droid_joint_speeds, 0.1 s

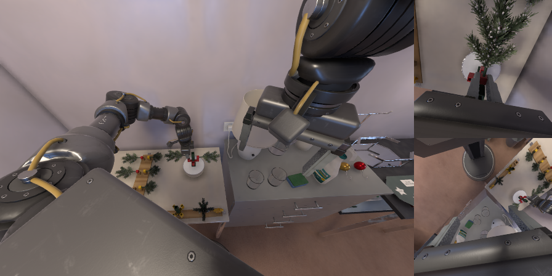R joints 140 4 -88 116 -68 46 -147, 317 -1 649, 0 0 -100, 0 100 0, 110. L joints 74 46 -105 87 -62 -10 73, 496 377 174, 0 0 -100, 85 53 0, 15. Torso joints 934. Base. Camera 120 38 869, 59 32 -74, 48 -88 0

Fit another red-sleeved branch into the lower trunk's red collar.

[0.00, -0.01, 0.01, 0.00, 0.00, 0.00, 0.01, 0.00, -0.12, -0.09, -0.04, -0.19, 0.07, -0.03, -0.08, 0.93, 0.000, 0.000, 0.000, 0.00]
